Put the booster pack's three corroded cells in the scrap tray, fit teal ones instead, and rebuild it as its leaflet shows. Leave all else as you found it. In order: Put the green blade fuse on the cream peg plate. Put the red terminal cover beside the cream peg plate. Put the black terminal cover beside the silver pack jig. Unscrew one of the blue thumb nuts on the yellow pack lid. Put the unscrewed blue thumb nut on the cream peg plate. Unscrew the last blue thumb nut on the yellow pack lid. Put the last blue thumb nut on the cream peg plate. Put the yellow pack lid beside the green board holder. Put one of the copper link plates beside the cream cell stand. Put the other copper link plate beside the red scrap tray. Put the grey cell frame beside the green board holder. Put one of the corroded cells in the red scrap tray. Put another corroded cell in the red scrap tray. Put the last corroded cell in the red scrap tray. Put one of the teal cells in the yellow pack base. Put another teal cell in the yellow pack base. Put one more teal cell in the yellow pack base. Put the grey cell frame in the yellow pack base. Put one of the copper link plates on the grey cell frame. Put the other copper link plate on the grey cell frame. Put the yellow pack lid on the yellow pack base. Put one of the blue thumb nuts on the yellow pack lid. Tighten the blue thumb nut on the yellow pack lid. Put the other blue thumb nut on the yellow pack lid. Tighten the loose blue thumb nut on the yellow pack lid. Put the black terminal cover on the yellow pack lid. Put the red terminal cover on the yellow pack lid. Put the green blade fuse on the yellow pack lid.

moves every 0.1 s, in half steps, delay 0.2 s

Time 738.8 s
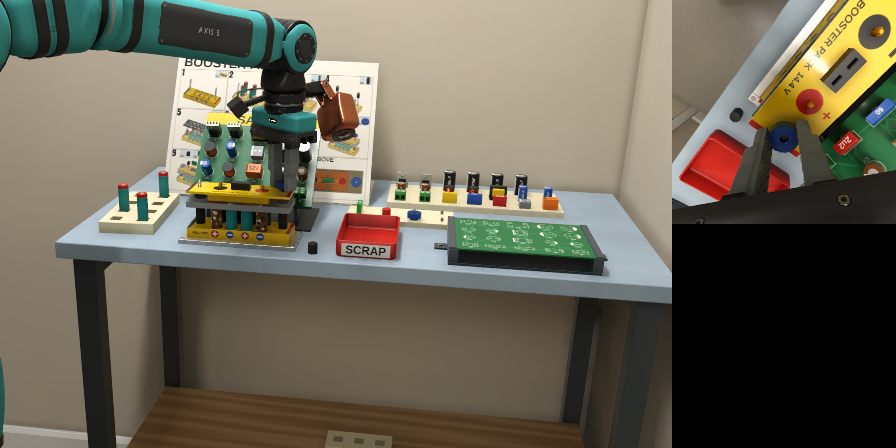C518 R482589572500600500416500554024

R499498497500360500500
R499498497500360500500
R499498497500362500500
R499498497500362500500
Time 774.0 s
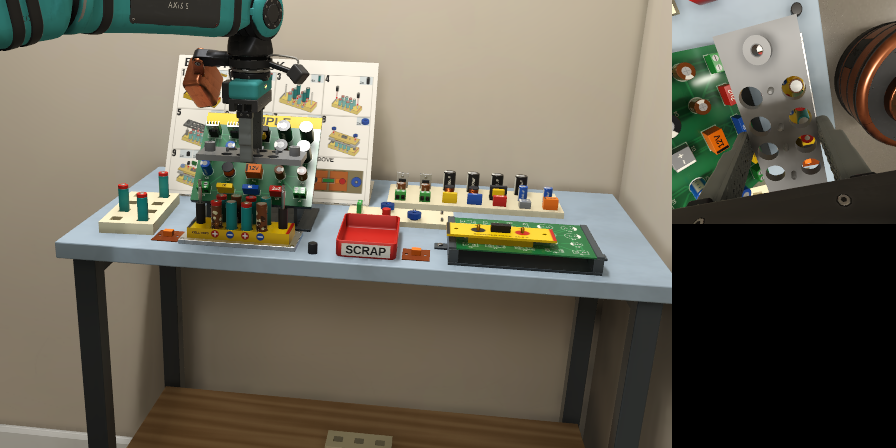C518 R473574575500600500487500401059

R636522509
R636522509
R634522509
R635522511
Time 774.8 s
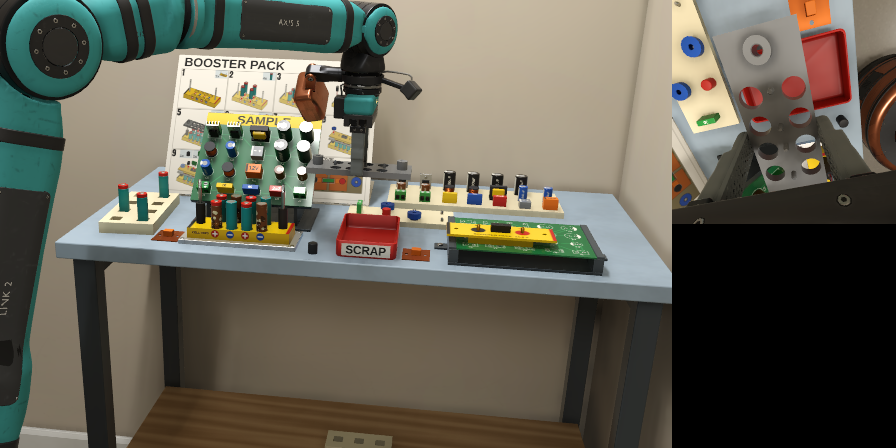C518 R520583579499600500487500401059

R634522515
R633522519
R629522530
R626522540
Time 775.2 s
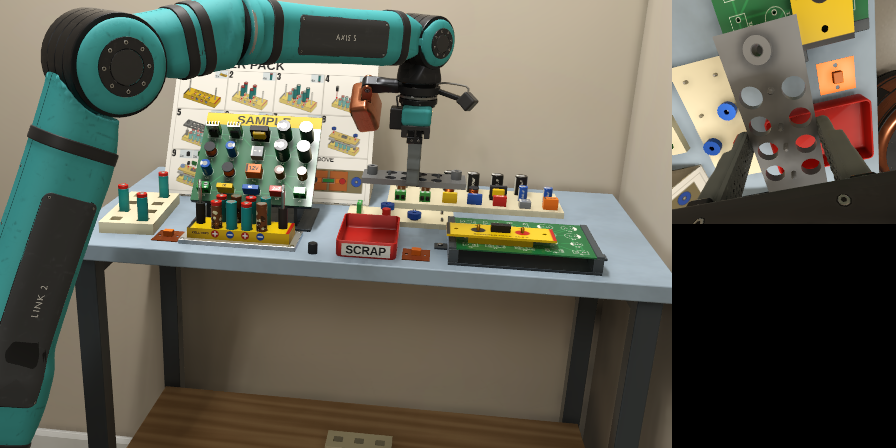C518 R543587582499600500487500401059

R622524553
R617524562
R612526569
R602532568
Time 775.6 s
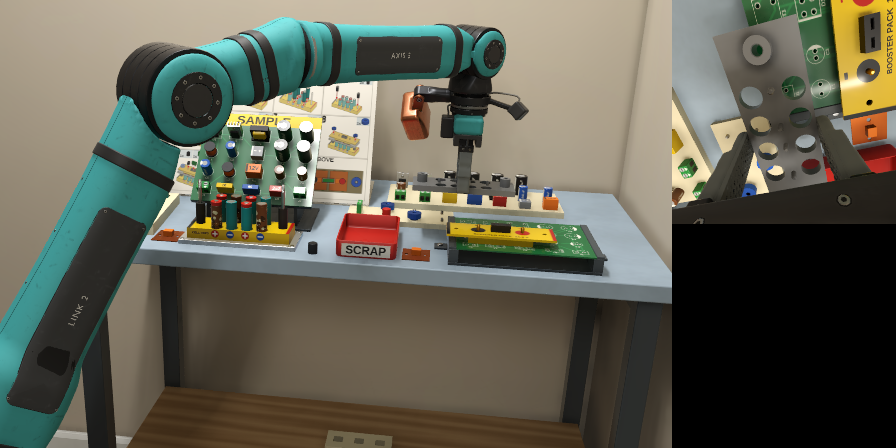C518 R565591589499600500487500401059

R577550554
R548566534
R520566515
R505554504
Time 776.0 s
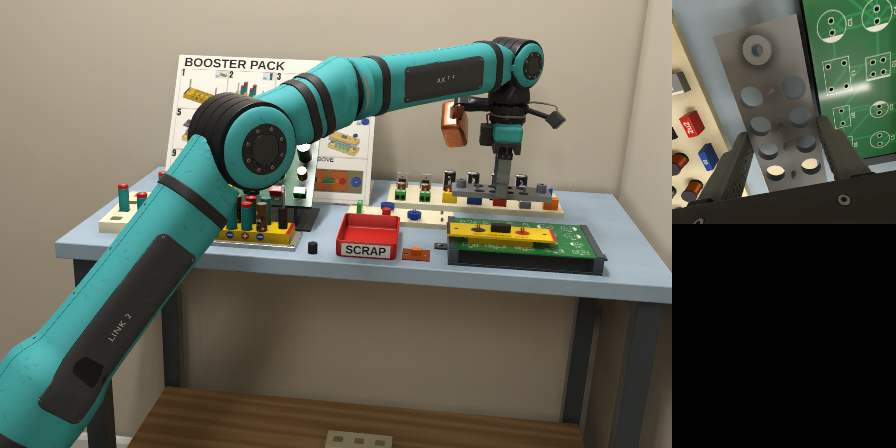C518 R582599600499600500487500401059

R500534500
R498514499
hold
hold
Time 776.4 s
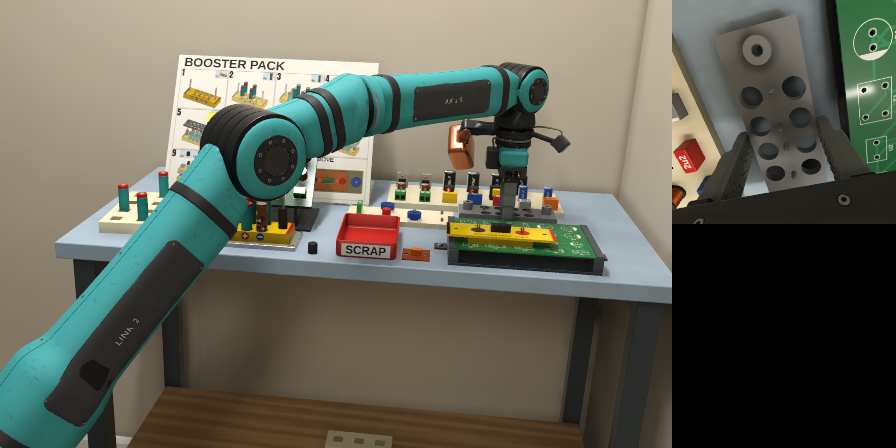C518 R584608602500600500487500401059

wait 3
R496494499
hold
hold
R498502499
R498510499
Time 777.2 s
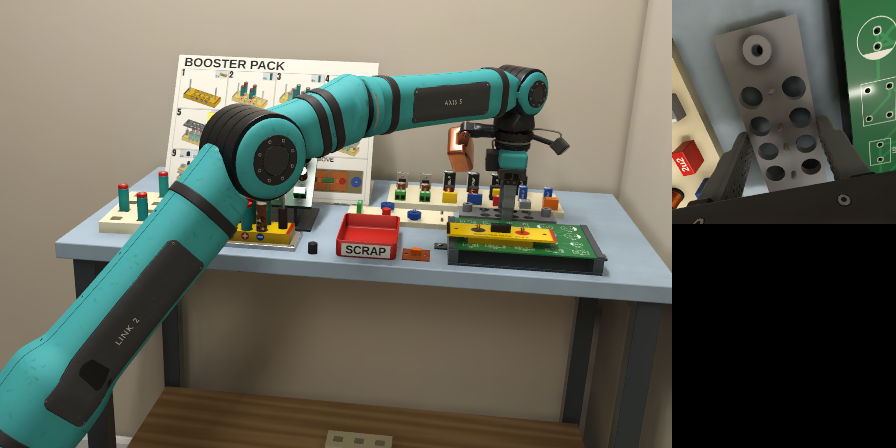C518 R584608602500600500487500401059

R498518499
R498518499
hold
R499504497
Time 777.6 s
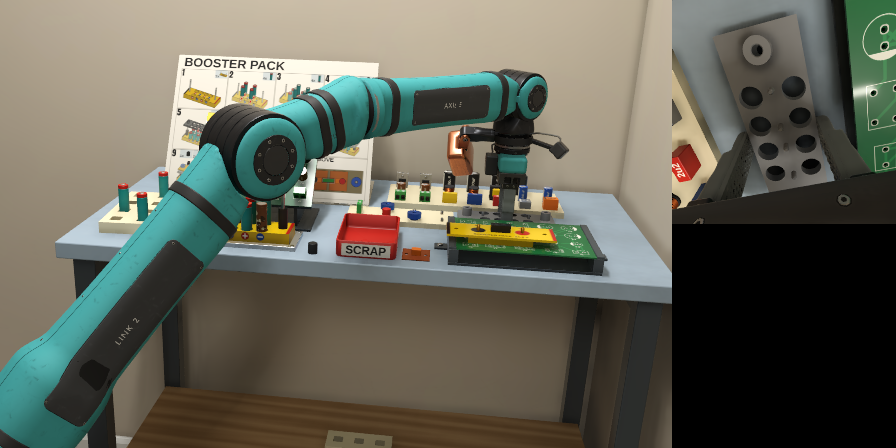C518 R584611602500600500487500401059

R499498497
hold
hold
R498496499500498500515
hold
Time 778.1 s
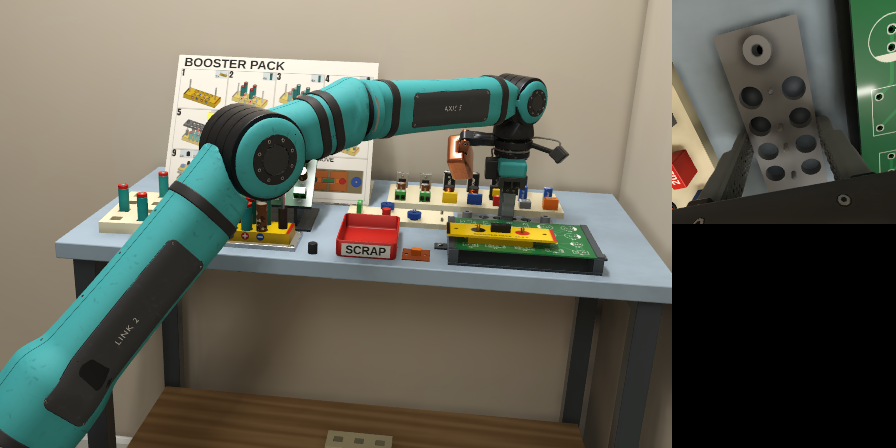C518 R584612602500600500487500401059

hold
hold
hold
hold
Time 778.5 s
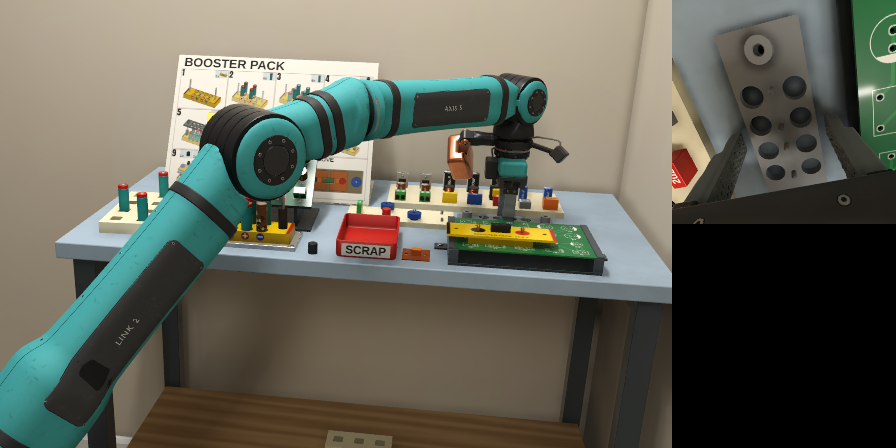C518 R584612602500600500488500401074

R497494497
R497482497
R497464497
R491434495501502498500
R480416490
R448418471499504497500
R418436455499506496500
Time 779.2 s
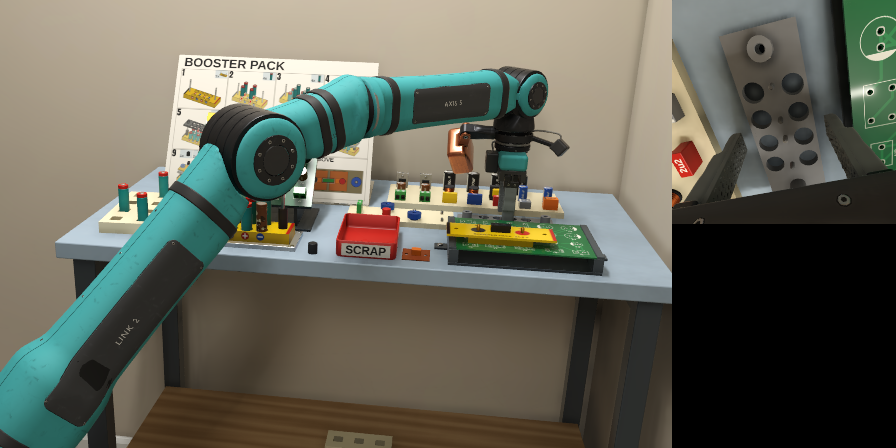C518 R583605602500600500487500401074

R395456442499508496500
R386468437500508494500
R386476435499508496500
R384478436499508496500
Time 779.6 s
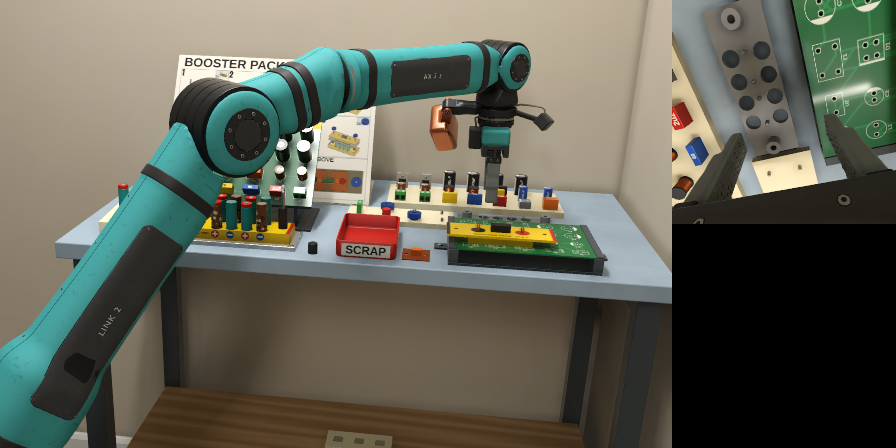C518 R570595595502600500484500401074

R383476438499508496500
R383476440497508495460
R381476444497508495460
R380476450497508495460
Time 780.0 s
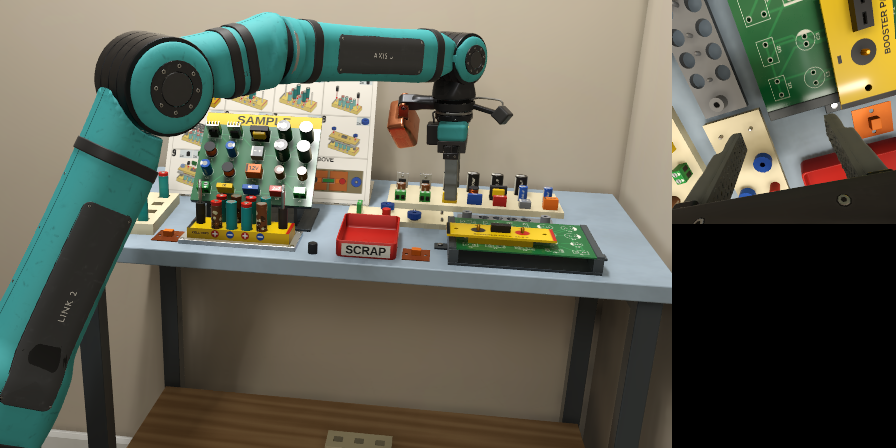C518 R548591583506600499479500402070

R375476457499508496476
R373476464499508496500
R373476471499508496500
R371476476499508496500
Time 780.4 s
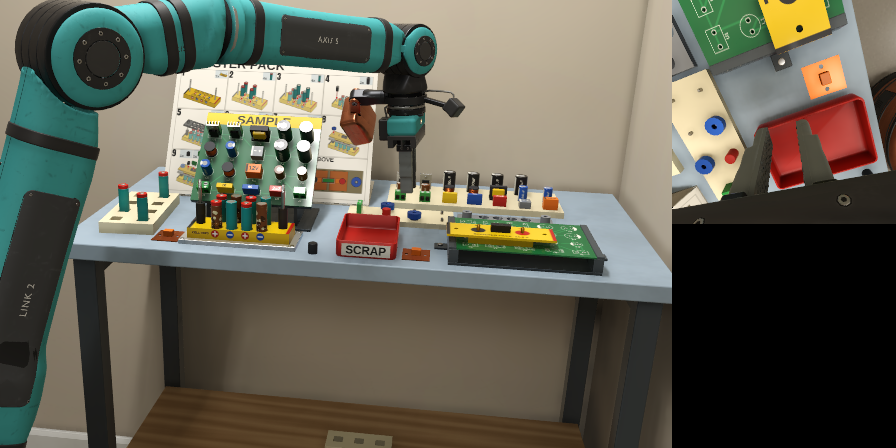C518 R530588575509600498475500403024

R369476482499508496500
R368476486497508495500
R369476488497508495500
R369476488497510495500
